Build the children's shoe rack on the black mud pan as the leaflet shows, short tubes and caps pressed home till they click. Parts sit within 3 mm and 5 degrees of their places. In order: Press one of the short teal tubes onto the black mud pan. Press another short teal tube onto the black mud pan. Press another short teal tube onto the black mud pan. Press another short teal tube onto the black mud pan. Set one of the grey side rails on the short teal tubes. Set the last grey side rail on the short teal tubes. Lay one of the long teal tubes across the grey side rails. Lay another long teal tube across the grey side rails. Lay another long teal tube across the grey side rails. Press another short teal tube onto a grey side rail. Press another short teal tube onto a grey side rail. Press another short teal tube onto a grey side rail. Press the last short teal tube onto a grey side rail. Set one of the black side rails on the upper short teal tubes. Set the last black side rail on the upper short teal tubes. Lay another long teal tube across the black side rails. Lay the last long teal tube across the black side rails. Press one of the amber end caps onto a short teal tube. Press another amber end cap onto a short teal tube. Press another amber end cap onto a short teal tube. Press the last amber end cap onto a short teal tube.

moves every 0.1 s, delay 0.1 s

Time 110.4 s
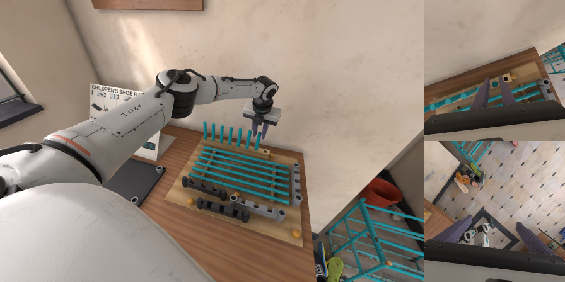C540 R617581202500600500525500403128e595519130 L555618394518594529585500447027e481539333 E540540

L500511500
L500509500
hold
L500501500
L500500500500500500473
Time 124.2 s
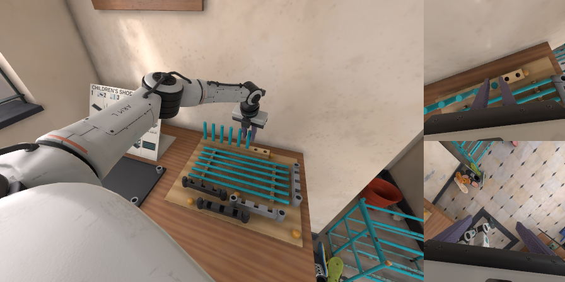C540 R617581202500600500525500403128e595519130 L545622398518594529585500448027e473542337 E540540

L500499499500500500473
hold
hold
hold
hold
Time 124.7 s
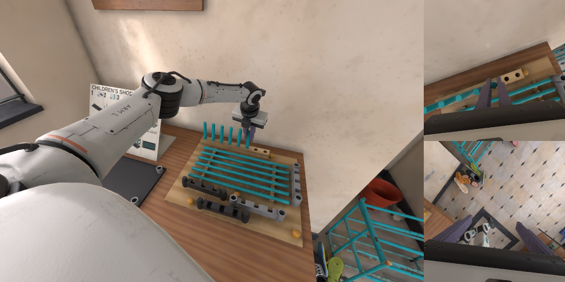C540 R617581202500600500525500403128e595519130 L545622398518594529585500447015e473541337 E540540

hold
L500499500
L500490500
L500479500
L497472499
L492471496
L480476488
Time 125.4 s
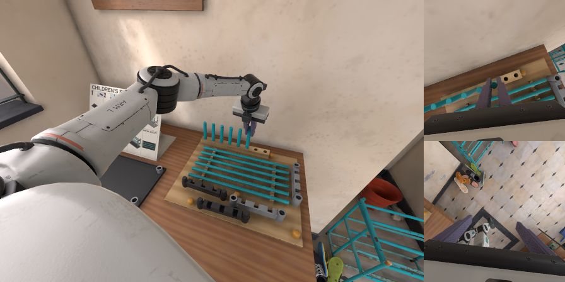C540 R617581202500600500525500403128e595519130 L544614398518594530585500448015e471538337 E540540

L468484480e455481505
L459493476e447484502
L454499474
L452503474
L452504475
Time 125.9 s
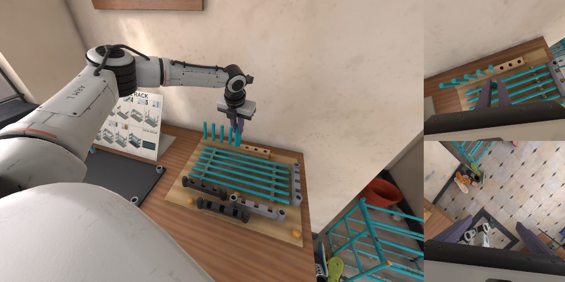C540 R617580202500600500525500403128e595519130 L527606388518594530585500448015e446529339 E540540

L451505477
L449505480
L448505482e452507481
L448504483e451509476
L448504486e452514472
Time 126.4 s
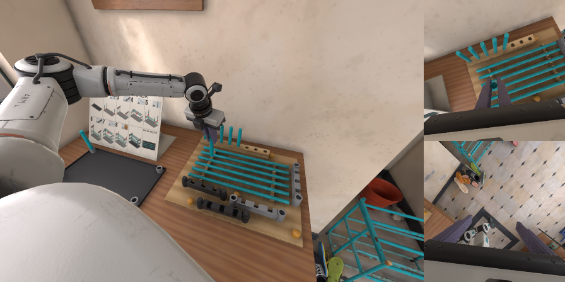C540 R617581202500600500525500403128e595519130 L499608376518594530585500448015e417532332 E540540

L447505488e456516469
L447504490e459517465
L447503491e463519462
L448503493
L451504495
